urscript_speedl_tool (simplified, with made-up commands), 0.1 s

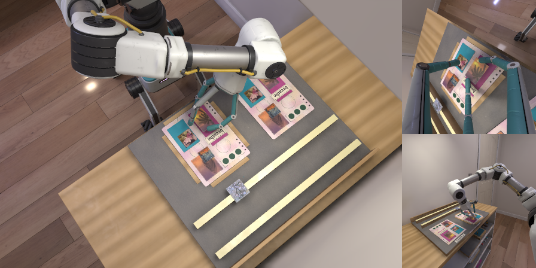R -7 940 352, -48 80 -37, 64 60 48, 58, tips 0 -33 198, 34 16 199, -33 15 199. Base. Camera 997, 0 95 31, 100 0 0

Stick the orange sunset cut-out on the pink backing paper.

speedl(in_tool([0.002, 0.026, 0.025, 0.00, 0.03, 0.03]), a=5)
rq_move(192)
set_thumb([0.000, 0.000, 0.000])
set_index([0.000, 0.000, 0.000])
set_middle([0.000, 0.000, 0.000])
set_base([0.000, 0.000, 0.00])
